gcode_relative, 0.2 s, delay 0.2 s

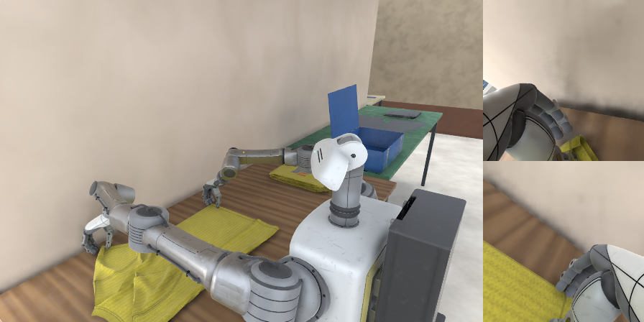R 769 -273 26, 0 0 -100, 100 0 0, 38, tips 14 24 134, 25 77 135, 6 78 135, -11 78 131. L 877 213 27, 0 0 -100, -64 -76 0, 26, tips 15 -30 134, 25 -72 135, 7 -72 135, -11 -73 131. Base. Camera -167 623 741, 60 -71 -36, -77 -64 -2

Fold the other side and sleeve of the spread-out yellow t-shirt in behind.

T1 G91 G1 X0.2 Y0.3 Z-2.7 A0.0 B0.0 C0.0 S38.0
T2 G91 G1 X-0.2 Y0.2 Z-3.0 A0.0 B0.0 C0.0 S26.4
